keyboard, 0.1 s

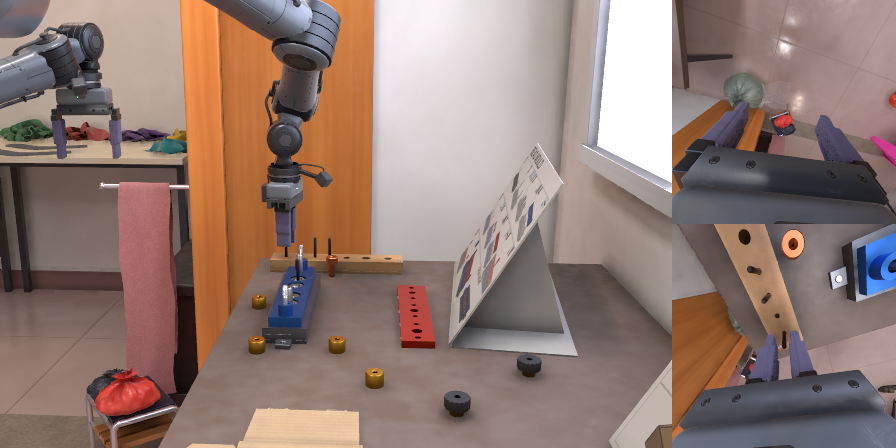R -102 401 1436, 0 100 0, -23 0 -97, 20. L -481 217 1406, 0 100 0, -100 0 -5, 94. Base. Camera 466, 0 25 97, 100 0 0

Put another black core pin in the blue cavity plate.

R> f1
